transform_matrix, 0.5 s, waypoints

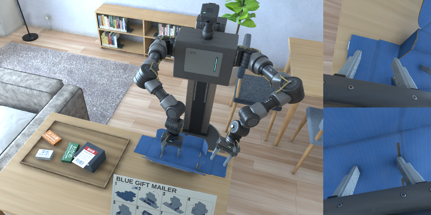R 600 -68 16, 15 -1 -99, -4 -100 0, 78. L 620 190 67, 39 -31 -87, -6 -95 31, 64. Base. Camera 1499 108 1227, -70 -18 -69, -26 96 1
right matrix: 0.988 -0.038 0.147 0.600 -0.037 -0.999 -0.006 -0.068 0.147 0.001 -0.989 0.016; gripper: 0.078
left matrix: 0.917 -0.063 0.394 0.620 0.067 -0.949 -0.307 0.190 0.393 0.308 -0.866 0.067; gripper: 0.064
base: 0.000 0.000 0.000

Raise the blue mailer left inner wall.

right matrix: 0.990 -0.030 0.136 0.598 -0.030 -1.000 -0.005 -0.069 0.136 0.001 -0.991 0.006
left matrix: 0.886 -0.057 0.460 0.608 -0.009 -0.994 -0.105 0.220 0.463 0.089 -0.882 0.058
